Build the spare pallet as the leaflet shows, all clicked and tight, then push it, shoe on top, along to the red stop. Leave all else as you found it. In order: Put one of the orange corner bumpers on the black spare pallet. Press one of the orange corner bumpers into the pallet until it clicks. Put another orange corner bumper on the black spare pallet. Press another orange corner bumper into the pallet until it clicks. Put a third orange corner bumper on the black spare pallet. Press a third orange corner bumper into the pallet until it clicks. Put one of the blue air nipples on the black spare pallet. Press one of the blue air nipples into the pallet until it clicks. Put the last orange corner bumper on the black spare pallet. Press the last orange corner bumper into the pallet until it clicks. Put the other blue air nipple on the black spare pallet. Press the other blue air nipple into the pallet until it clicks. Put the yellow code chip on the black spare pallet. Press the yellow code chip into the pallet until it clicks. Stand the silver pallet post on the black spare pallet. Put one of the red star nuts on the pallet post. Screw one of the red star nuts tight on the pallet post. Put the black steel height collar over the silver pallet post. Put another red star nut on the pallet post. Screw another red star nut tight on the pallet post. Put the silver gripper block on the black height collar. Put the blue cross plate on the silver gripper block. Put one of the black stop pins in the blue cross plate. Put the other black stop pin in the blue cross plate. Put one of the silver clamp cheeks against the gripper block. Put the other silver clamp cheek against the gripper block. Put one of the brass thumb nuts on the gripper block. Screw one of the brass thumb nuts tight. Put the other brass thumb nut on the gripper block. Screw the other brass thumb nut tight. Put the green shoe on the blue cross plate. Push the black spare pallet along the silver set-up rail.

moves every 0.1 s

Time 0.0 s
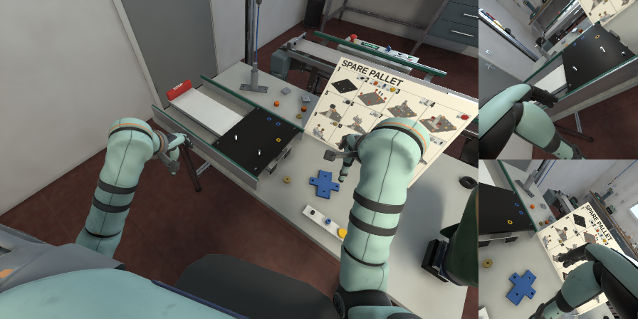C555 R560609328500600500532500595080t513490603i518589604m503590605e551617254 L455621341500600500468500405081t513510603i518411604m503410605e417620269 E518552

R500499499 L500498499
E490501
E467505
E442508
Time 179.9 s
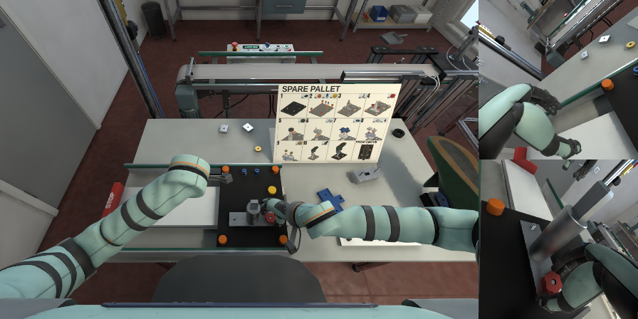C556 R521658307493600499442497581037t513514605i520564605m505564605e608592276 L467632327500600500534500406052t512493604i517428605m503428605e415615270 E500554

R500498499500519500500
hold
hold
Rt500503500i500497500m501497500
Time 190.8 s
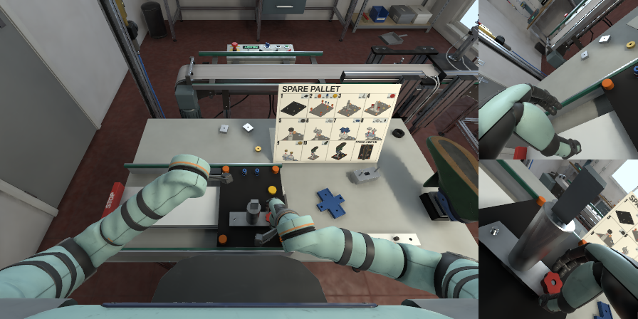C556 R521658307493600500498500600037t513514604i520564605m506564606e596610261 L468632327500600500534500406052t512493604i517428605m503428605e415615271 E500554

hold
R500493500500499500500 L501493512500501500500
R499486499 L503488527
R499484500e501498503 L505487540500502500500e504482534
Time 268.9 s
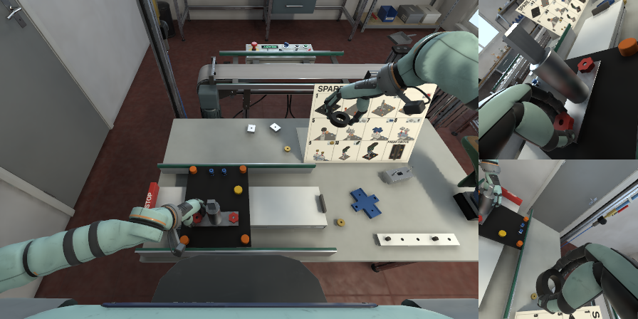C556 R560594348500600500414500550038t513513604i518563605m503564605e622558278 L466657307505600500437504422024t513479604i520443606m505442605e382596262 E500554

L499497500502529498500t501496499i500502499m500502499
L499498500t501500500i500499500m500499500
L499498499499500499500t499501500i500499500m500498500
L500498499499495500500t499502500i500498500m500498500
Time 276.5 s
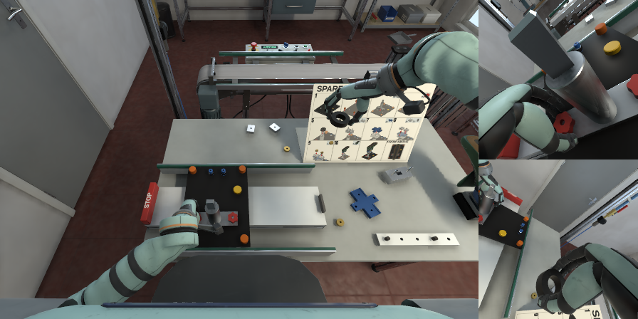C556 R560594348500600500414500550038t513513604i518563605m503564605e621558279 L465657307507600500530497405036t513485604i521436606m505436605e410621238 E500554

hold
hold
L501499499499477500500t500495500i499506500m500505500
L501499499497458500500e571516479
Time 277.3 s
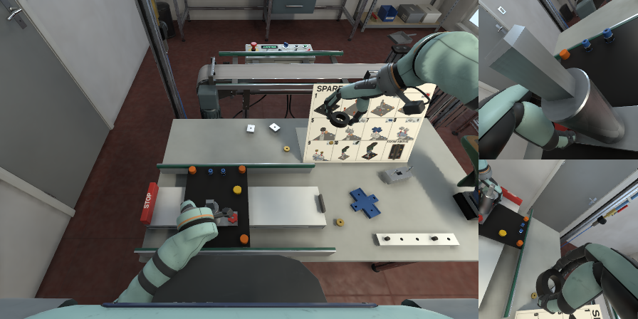C556 R560594348500600500414500550038t513513604i518563605m503564605e621558279 L465657307507600500564496423027t513480605i520442606m505441606e429625232 E500554

L499499499502524500500t500495499i499505499m500503499
L500499499503543500500t500489497i499508498m500506498e427482526
L499499499503551500500t500485496i499510498m500508497
L498498499503554499500m500508497
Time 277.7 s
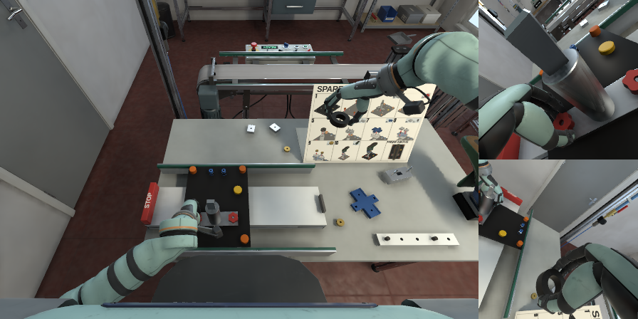C556 R560594348500600500414500550038t513513604i518563605m503564605e621558279 L465657307506600501514500401025t513479604i520443606m505441605e403618242 E500554

L499498499503554499500t501485496i499510498m500509497e433449548
L499498499503553499500
L499498499502553499500i499509498
L499498499502550499500t500489497i499507498m500506498
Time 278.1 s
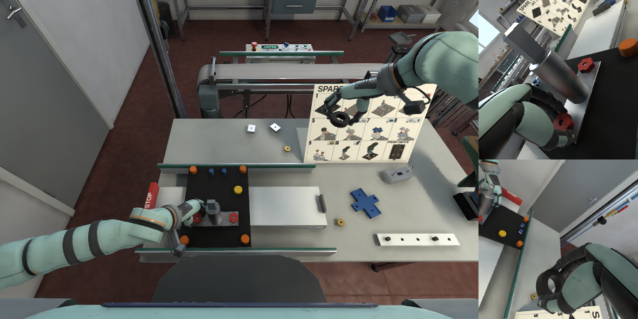C556 R560594348500600500414500550038t513513604i518563605m503564605e622558278 L466657307506600500437504422024t513479604i520444606m506442605e381595263 E500554

L498497500502530499500t500496499i500502499m500502499
Lt500501500i500499500m500499500
L499498499500500499500i500499500m500499500
L500498499499495500500t499502500i499498500m500498500
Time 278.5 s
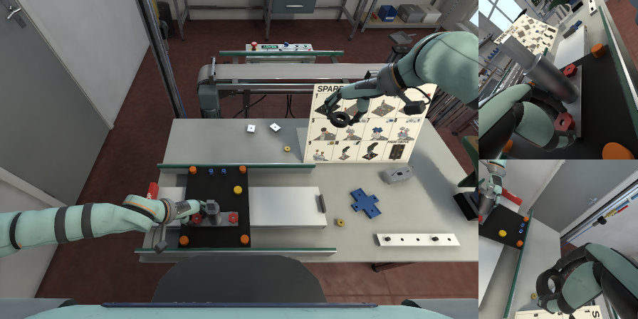C556 R560594348500600500414500550038t513513604i518563605m503564605e621558278 L465657307507600501420506441027t514481605i521442606m506440606e378587270 E500554

L500499499498477500500t499502500i499498500m500498500
L500499499497459499500t500506500i500494500m500495500e516543459
L500498499497450500500t500505500
L500498499498448500500t500503500m500498500
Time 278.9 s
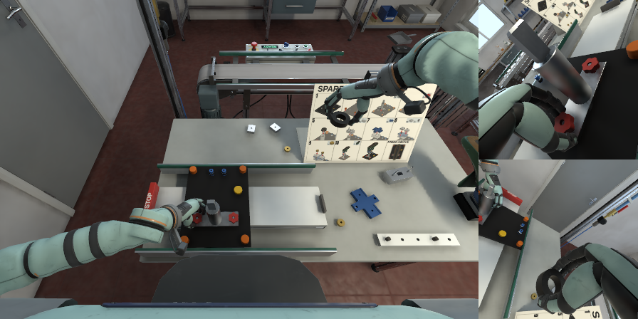C556 R560594348500600500414500550038t513513604i518563605m503564605e622558278 L466657307507600499461502408036t513485605i520437606m506436606e386603256 E500554

L500499499498448501500e555550455
L500499499498452501500i499500499
L499499499499470501500
L499499499500489502500
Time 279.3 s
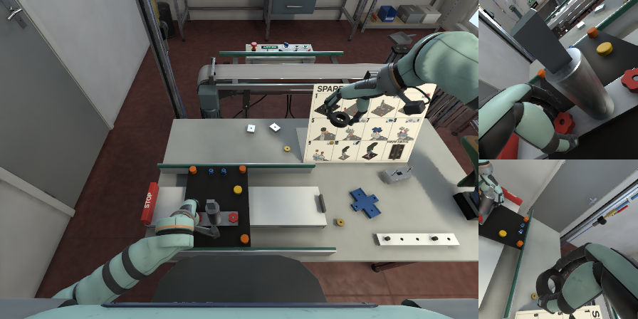C556 R560594348500600500414500550038t513513604i518563605m503564605e621558279 L465657307508600500524498403038t513486605i520436605m506436606e406619240 E500554

hold
hold
hold
hold
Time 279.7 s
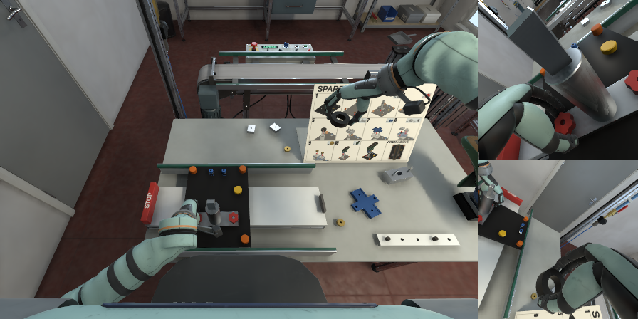C556 R560594348500600500414500550038t513513604i518563605m503564605e621558279 L465657307506600500526498403038t513486605i520436605m506436606e408620239 E500554

L500498499500487500500
L500499499499474499500t500497500i500502500m500504500e541513484
L500499499498471500500t500495500i500504500m500506500
L500498499498473501500
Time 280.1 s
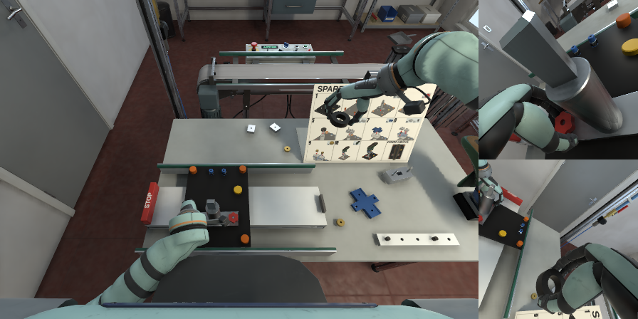C556 R560594348500600500414500550038t513513604i518563605m503564605e621558279 L465657307507600500554496416033t513484605i520437605m506439606e422624234 E500554

L500499498499484500500t500495500i500504500m500506500
Lt500496500i500504500m500501499
L499499499500501500500t500496500i500504500
L499499499501506500500t500499500i501500500m500503499
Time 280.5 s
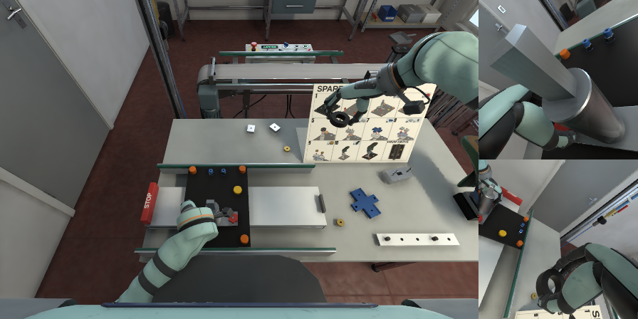C556 R560594348500600500414500550038t513513604i518563605m503564605e621558279 L465657307507600500565495424027t513480605i520441605m506440606e429625232 E500554

L499499499502524500500t500494499i500502500m499506499e455493514
L499499499503543500500t500488497i499504499m499508498
L499499499503552500500t500486496i499506498m500509497e416468539
L499499499503554500500t500486496i499506498
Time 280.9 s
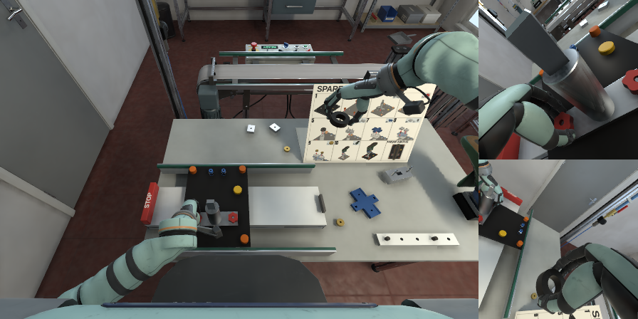C556 R560594348500600500414500550038t513513604i518563605m503564605e621558279 L465657307506600501514500401025t514479604i520442605m505441606e403617243 E500554

L499499499503553499500m500509497
L499499499503553499500t499487496e449444548
L500498499503554499500
L499498499502550499500t499490497i500504499m500506498
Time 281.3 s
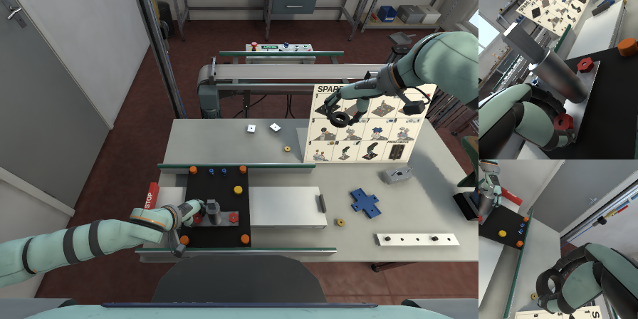C556 R560594348500600500414500550038t513513604i518563605m503564605e622558279 L466657307506600501437504423024t513479604i519442605m505442605e381595264 E500554

L498498500501529499500t500497500i500501500m500502500
Lt501500500i500499500m500499500
L499498500500500499500t500501500i500499500m500499500
L500498499500495499500t500502500i500498500m500498500
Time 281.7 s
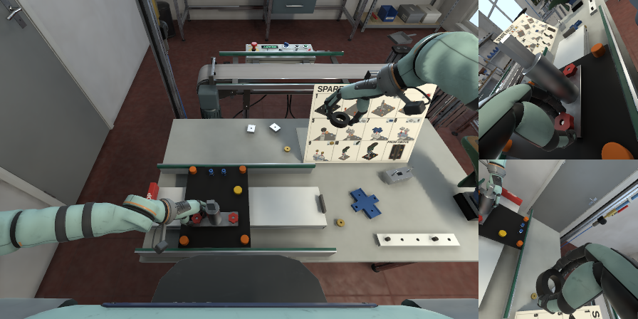C556 R560594348500600500414500550038t513513604i518563605m503564605e621558278 L465657307506600500420505440027t514480604i520440605m505440606e378586271 E500554

L501499499498477500500t500502500i500498500m500498500
L501499499497457500500t500504500i500496500m500496499
L500498499497448500500i500499500e530553452
L499498499498446500500
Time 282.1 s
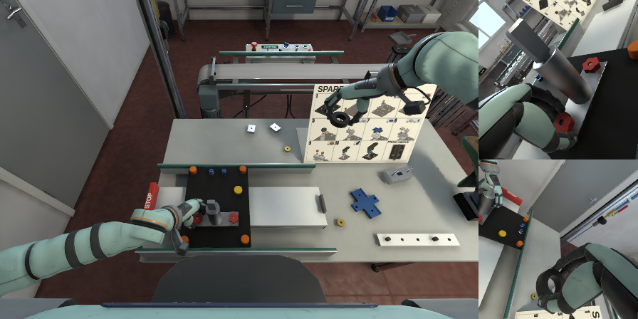C556 R560594348500600500414500550038t513513604i518563605m503564605e622558278 L466657307507600499463502407034t514483604i520437605m505437605e386603256 E500554

L500499499498446501500t499502500i500499500m500499500
L500499499498449501500e568544458
L499499499499468501500
L499499499500489501500
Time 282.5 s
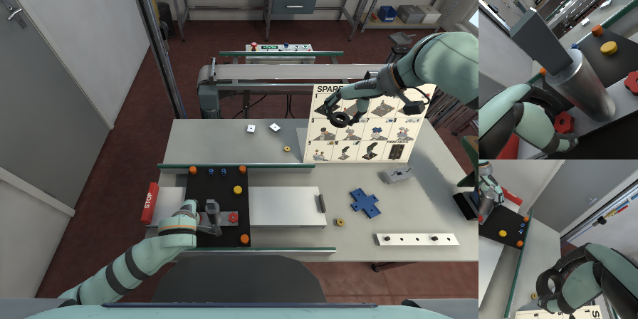C556 R560594348500600500414500550038t513513604i518563605m503564605e621558279 L465657307508600500529498404037t513485604i520437605m505436605e408620240 E500554

hold
Lt499500500
hold
hold
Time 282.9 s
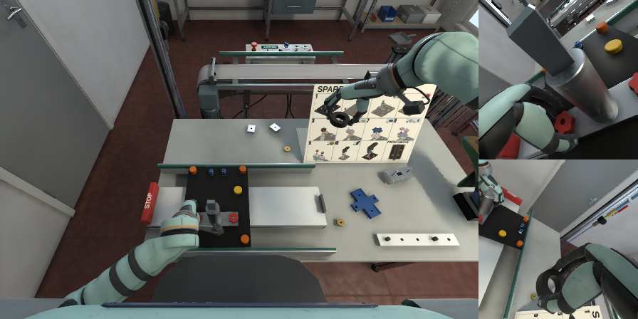C556 R560594348500600500414500550038t513513604i518563605m503564605e622558279 L465657307507600500531498405037t513485604i520437605m505436605e410620239 E500554

L501498499499477500500t500495500i500504500m500505500
L500498499497458500500e572518477
L500499498498471501500i500504500m500505500
L501499499500492501500t500496500i500504500m500505500
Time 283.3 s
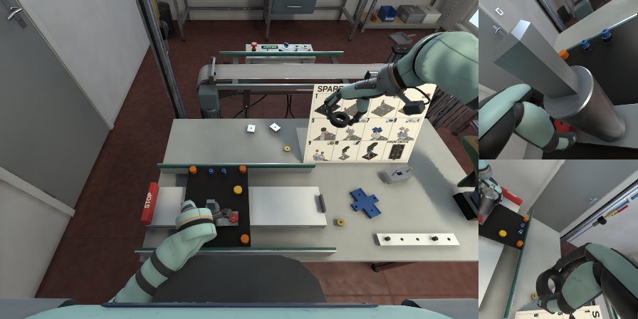C556 R560594348500600500414500550038t513513604i518563605m503564605e621558279 L465657307507600500564496424029t513481604i520440605m505440605e428625233 E500554

L499499499500501500500m501500500
L498499499500506500500t500497500i500499500
L499499499502524500500i500501500m500502499
L500499499504543500500t500492498i499503499m500505498e426481527
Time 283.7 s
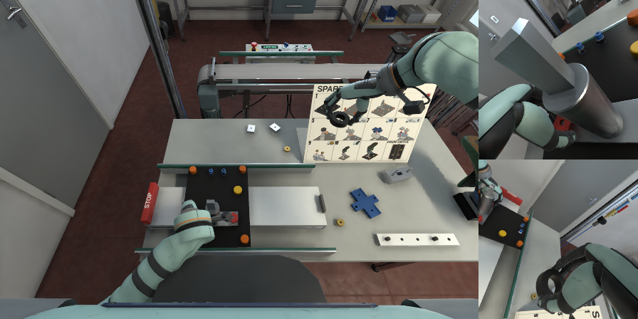C556 R560594348500600500413500550038t513513604i518563605m503564605e621558279 L465657307507600500551497414028t514480605i520440605m506440605e420624235 E500554

L499499499504551500500t500486497i499507499m499508498
L498499499503553500500t500486496m500508498
L498499499502554500500i500506499m500509498e435448548
L498499499502554499500
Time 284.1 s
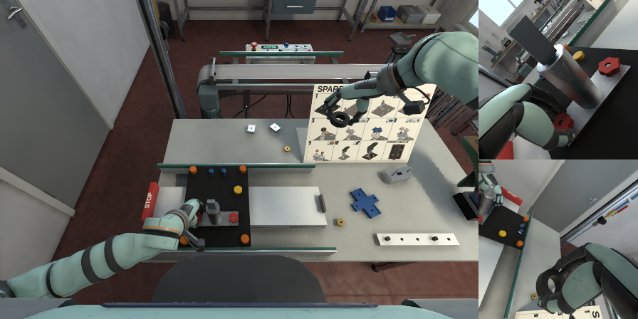C556 R560594348500600500414500550038t513513604i518563605m503564605e622558279 L466657307506600501483502401025t514479604i520442605m505441605e389607254 E500554

L499499500502553499500t498487496
L499498500503549499500t499490498i499504499m500506498e479444552
L498498500502529499500t500496500i500501500m500502500
L498498501t501500500i500499500m500499500
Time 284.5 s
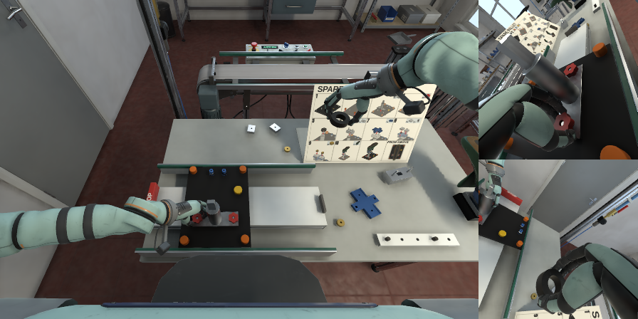C556 R560594348500600500414500550038t513513604i518563605m503564605e622558278 L465657306506600501420505440025t514480604i520443605m505441606e379587271 E500554

Lt500501500i500498500m500498500
L499499499499495499500t500501500i500498500m500498500
L500499499498477499500t499502500i500497500m500497500
L500499499497459500500t500503500i500496500m500496500
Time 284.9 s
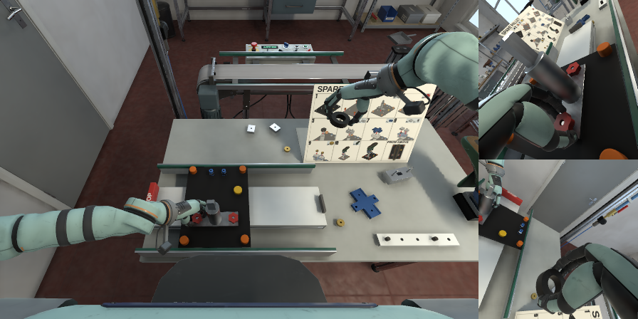C556 R560594348500600500414500550038t513513604i518563605m503564605e621558278 L465657307507600499430504429030t515481605i521440605m505439606e379591267 E500554

L500498499497450500500
L500498499498448500500t499503500
L500499499498448501500e554551456
L499499499498452501500
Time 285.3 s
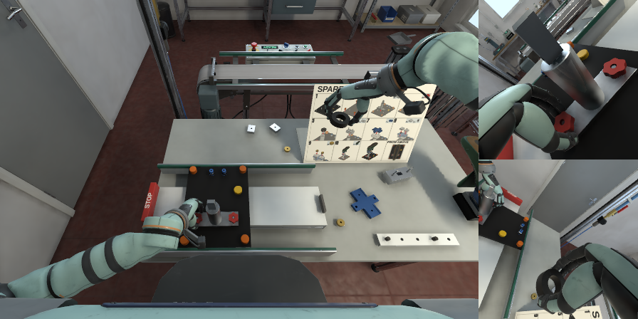C556 R560594348500600500414500550038t513513604i518563605m503564605e622558279 L465657307508600499499499400036t514484604i521437605m505436606e396613247 E500554

L499498499499470502500t499501500i499499500
L500499499500489502500
hold
hold
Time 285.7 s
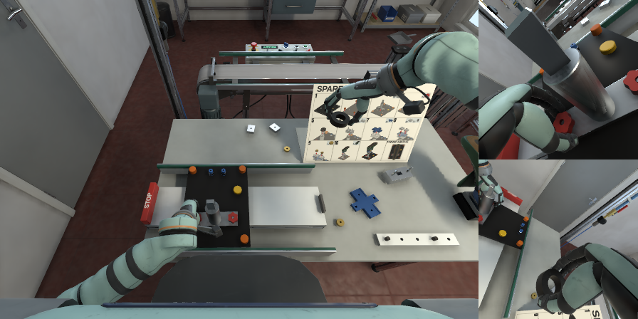C556 R560594348500600500414500550038t513513604i518563605m503564605e621558279 L465657307507600500526498403037t513485604i520436605m505436606e407620240 E500554

L498498499
hold
L500499499500493500500
L500499499499481500500
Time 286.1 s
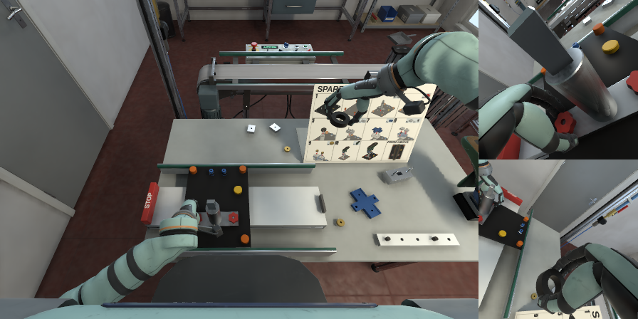C556 R560594348500600500414500550038t513513604i518563605m503564605e622558279 L465657307507600500530498405037t513485604i520436605m505436606e409620239 E500554

L500499499498473500500t500495500i500505500m500506499e544513484
L500498499498470500500
L500498499499477500500m500506500
Lt499496500i500505500m500505500
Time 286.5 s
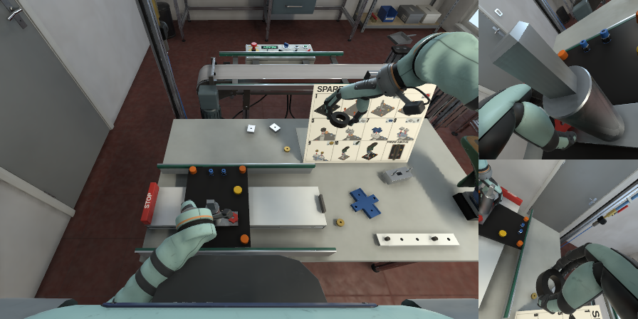C556 R560594348500600500414500550038t513513604i518563605m503564605e621558279 L465657307507600500564495424029t513481605i520440605m505440605e428625233 E500554

L499500499500500501500t499496500i500499500m500499500
L499500499501503500500t500499500i500501500m500501500
L499500499501515500500t501494498i500503499m500504498
L499499499502535500500t501489497i500507499m500507498e438488522
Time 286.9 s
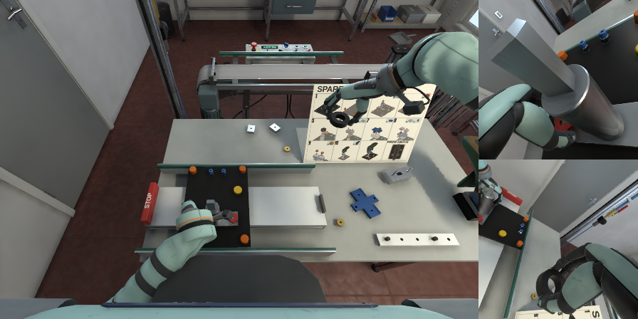C556 R560594348500600500413500550038t513513604i518563605m503564605e621558279 L465657307506600500557496418027t513480605i520440605m505441605e424624234 E500554

L499499500504548500500t501486496i499508498m500508497
L499499500503552499500
L499498499502553499500t501486497m500508498e431450547
L499498499503554499500
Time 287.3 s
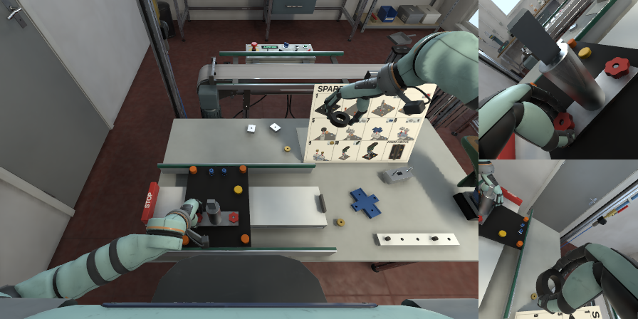C556 R560594348500600500414500550038t513513604i518563605m503564605e622558279 L466657307506600500494501400024t513479604i520442605m505442605e392609252 E500554

L500498499503554499500
L501498499503553499500
L500498499502540499500t500493499i500503500m500504499
L499498500t501500500i500499500m500501500
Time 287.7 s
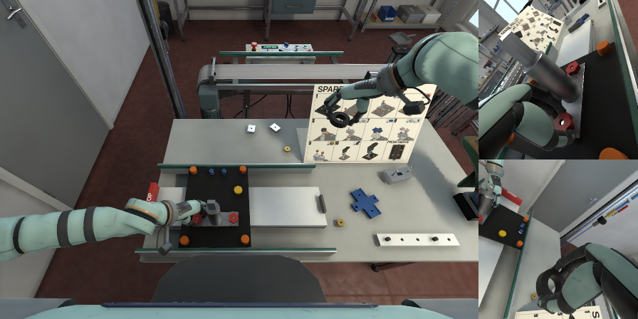C556 R560594348500600500414500550038t513513604i518563605m503564605e622558278 L465657307506600501421505439025t513479604i520442605m505442606e379587271 E500554

Lt500501500i500499500m500499500
L500498499500499499500t500502500i500498500m500498500
L501498498499487499500t500502500i500498500m500498500e502512488
L501499498497466500500t500502500i500497500m500497500
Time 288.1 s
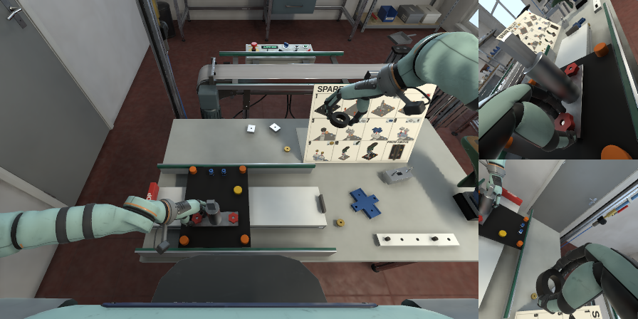C556 R560594348500600500414500550038t513513604i518563605m503564605e621558278 L465657307507600500422505438029t514481604i520440605m505440606e379588269 E500554

L500499499497451500500t500504500m500496500
L499498500498446500500t500503500
L499498500498446501500t499502500i500499500m500498499e550554454
L500499499497446501500t499501500i500499500
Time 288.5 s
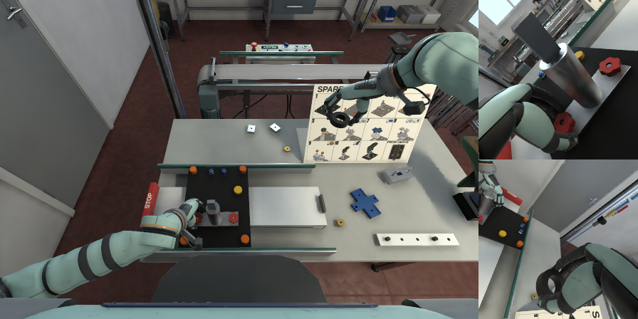C556 R560594348500600500414500550038t513513604i518563605m503564605e622558279 L465657307508600499492500400035t514485604i520437605m505436606e394611249 E500554

L500499499498458501500i500499500
L499499499500479502500i500499500
hold
hold
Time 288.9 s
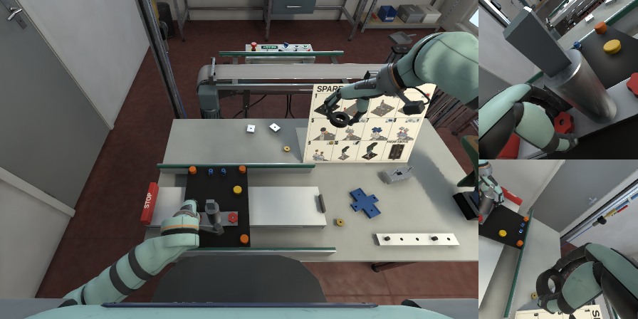C556 R560594348500600500414500550038t513513604i518563605m503564605e621558279 L465657307507600500531498405036t513485605i520436605m505436605e409620240 E500554

hold
hold
L500498499499477499500t500497500i500503500m500502500e536512488
L500498499497458499500t500495500i500505500m500504500
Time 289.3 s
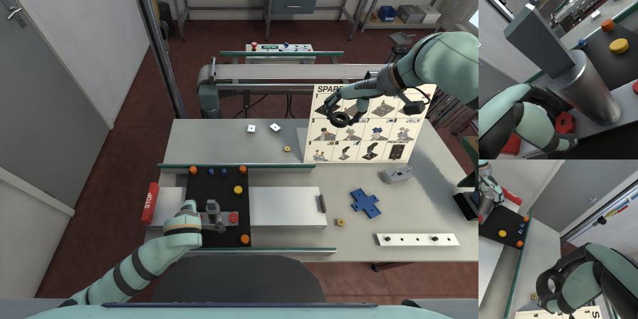C556 R560594348500600500414500550038t513513604i518563605m503564605e622558279 L465657307508600500544497410036t513485605i520437605m505436605e416623237 E500554

L501499498498471501500m500504500
L501499498500492502500t500495500i500505500m500504500
L499499499500501501500t499496500i500501500m500504500
L497499499500506500500t499496500i499500500m500499500
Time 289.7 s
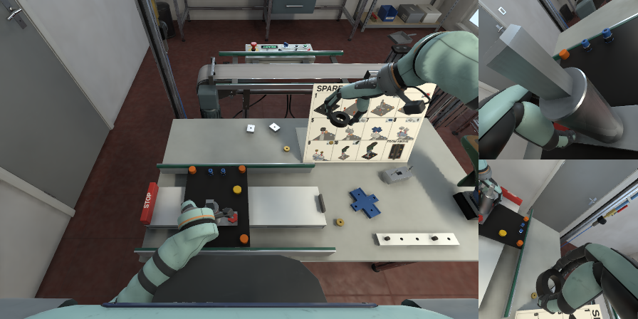C556 R560594348500600500414500550038t513513604i518563605m503564605e621558279 L465657307506600500564496423027t513480605i520440606m505440605e427625233 E500554

L498499499502524499500t500497499i500503499m500501499e455491515
L499499500503543500500t500491498i499506499m500503499
L498499499503551500500t501486496i499508498m500507498
L498499499503553499500t500486496e424454545
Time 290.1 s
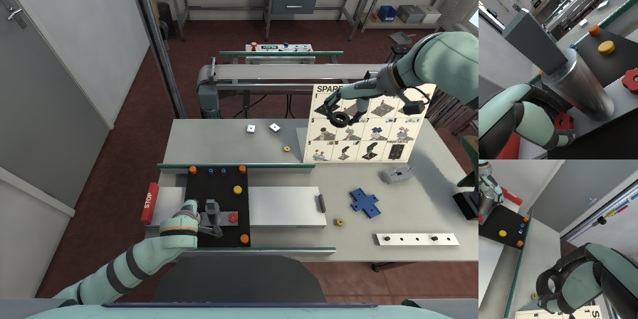C556 R560594348500600500414500550038t513513604i518563605m503564605e621558279 L465657307506600501514500401025t514479604i520442605m505441605e402617244 E500554

L498499499503554499500t499485496i499507498m500507498
L498499500503554499500
L499499500503554499500t499486496
L499498500503549500500t499489497i500505499m500505499
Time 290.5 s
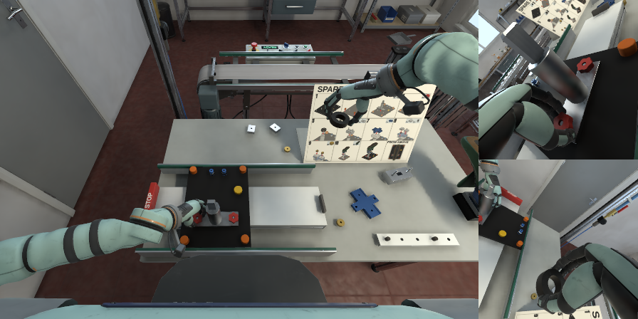C556 R560594348500600500414500550038t513513604i518563605m503564605e622558279 L466658307506600501437504423024t514478604i519442605m505441605e381594265 E500554

L498498501501529499500t500496499i500502500m500502500
Lt501500500i500499500m500499500
L499498500500500499500t500501500i500499500
L500498499500495500500t499502500i500498500m500498500
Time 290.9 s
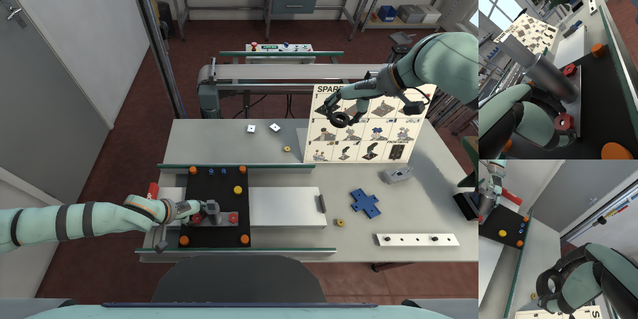C556 R560594348500600500414500550038t513513604i518563605m503564605e621558278 L465657307507600500420506440027t515480604i520441605m505440605e378586272 E500554

L500499499498478500500t499502500i500497500m500497500e505522480
L500499499497459500500t499503500i500496500m500496500
L500498499498450500500i500498500m500498500
L500498499498448500500t500502500e539553454
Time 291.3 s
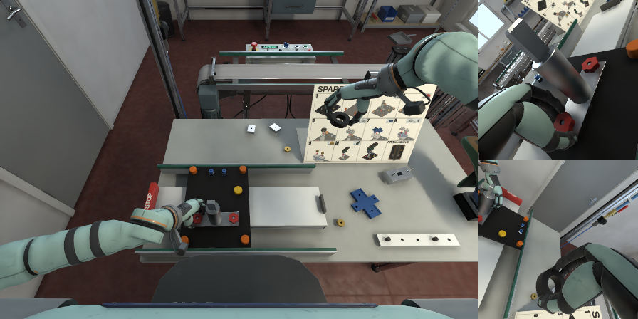C556 R560594348500600500414500550038t513513604i518563605m503564605e622558278 L465657307507600499461502408033t514483604i520437605m505437605e385601258 E500554

L500499499498448500500t499502500i500499500
L500499499498452501500t499502500m500499500
L499499499499470502500e542526476
L499499499500489502500i500499500
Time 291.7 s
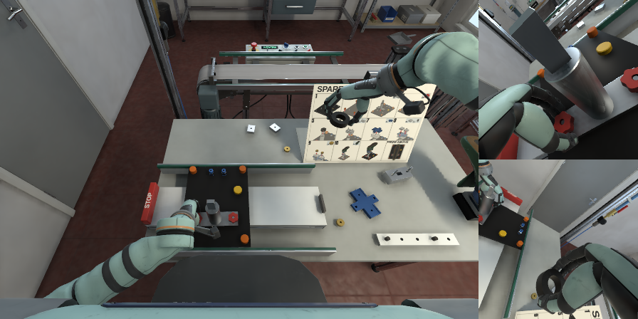C556 R560594348500600500414500550038t513513604i518563605m503564605e621558279 L465657307507600500524498403036t513485604i520437605m505436605e405619243 E500554

hold
hold
hold
hold
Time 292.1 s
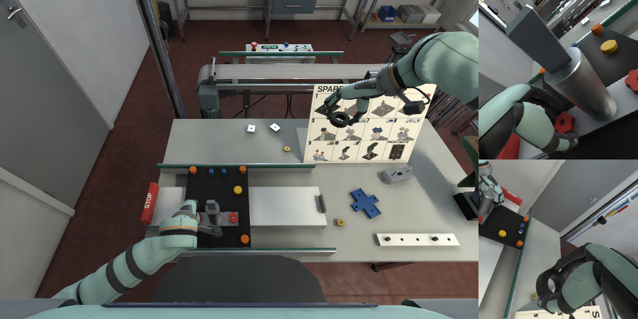C556 R560594348500600500413500550038t513513604i518563605m503564605e621558278 L465657307506600500526498403037t513485604i520436605m505436605e406619242 E500554

L500498499500487500500
L500499499499475499500t499497500i500502500m500503500
L500499499498471500500t499495500i500505500m500505500e549514482
L500499499498472501500
